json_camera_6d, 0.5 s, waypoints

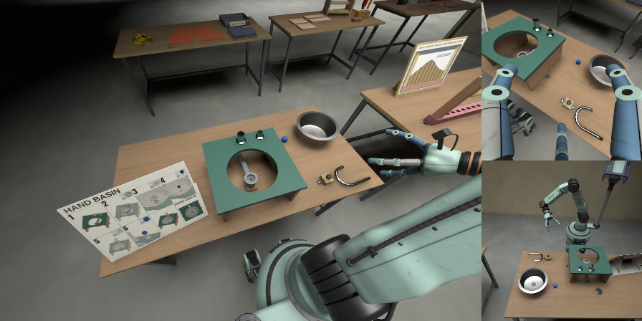R 461 -16 520, -57 -15 81, 82 -21 53, 142, tips 0 -82 147, 71 41 147, -71 41 147. Base. Camera 784, 0 -56 -83
{"arm": {"position": [0.461, -0.016, 0.520], "rotation": [-0.093, -0.966, -0.243, 0.820, -0.213, 0.532], "gripper": 0.142, "thumb": [0.000, -0.082, 0.147], "index": [0.071, 0.041, 0.147], "middle": [-0.071, 0.041, 0.147]}, "base": [0.000, 0.000, 0.000]}

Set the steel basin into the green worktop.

{"arm": {"position": [0.461, -0.016, 0.520], "rotation": [-0.092, -0.966, -0.243, 0.819, -0.212, 0.533], "gripper": 0.142, "thumb": [0.000, -0.082, 0.147], "index": [0.071, 0.041, 0.147], "middle": [-0.071, 0.041, 0.147]}, "base": [0.045, 0.061, 0.002]}
